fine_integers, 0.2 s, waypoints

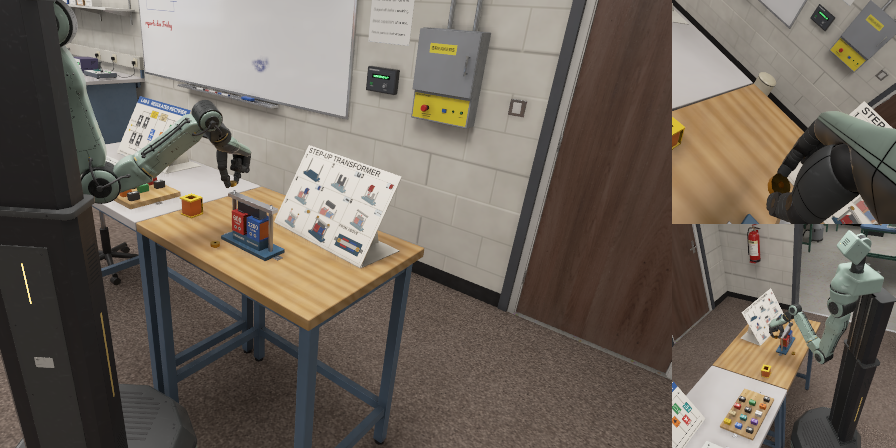R 325 -377 1061, 1 -1 -100, 89 -46 1, 11, tips 19 35 148, 21 76 150, 8 54 76, -14 51 68. Base. Camera -1127 -687 1569, 92 -2 -40, 1 -100 7
32547,-37735,106120,26798,16200,47,1113,1935,3452,14847,2078,7584,15019,821,5367,7599,-1360,5143,6760,0,0,0

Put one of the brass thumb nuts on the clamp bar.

29244,-38914,107409,26544,16848,63,0,2117,5144,14342,2341,5865,14499,815,5289,7664,-1355,5060,6814,-2,2,-4
